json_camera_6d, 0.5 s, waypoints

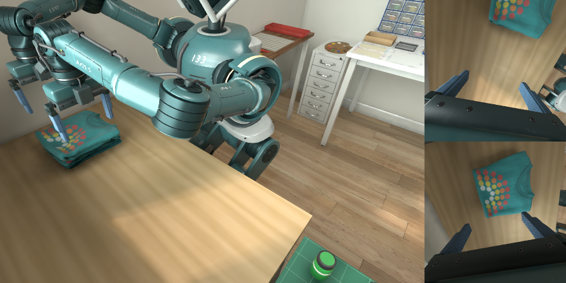R -458 -119 729, -2 76 65, 63 -50 60, 110. L -309 -44 640, -2 77 64, 63 -49 60, 110. Base. Camera 1390, 0 -77 -64
{"right": {"position": [-0.458, -0.119, 0.729], "rotation": [-0.778, -0.423, 0.465, 0.628, -0.498, 0.598], "gripper": 0.110}, "left": {"position": [-0.309, -0.044, 0.640], "rotation": [-0.777, -0.414, 0.475, 0.630, -0.491, 0.602], "gripper": 0.110}, "base": [0.000, 0.000, 0.000]}

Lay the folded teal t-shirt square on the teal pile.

{"right": {"position": [-0.382, -0.113, 0.701], "rotation": [-0.779, -0.419, 0.467, 0.627, -0.501, 0.596], "gripper": 0.110}, "left": {"position": [-0.225, -0.035, 0.605], "rotation": [-0.776, -0.412, 0.477, 0.630, -0.495, 0.598], "gripper": 0.110}, "base": [0.000, 0.000, 0.000]}
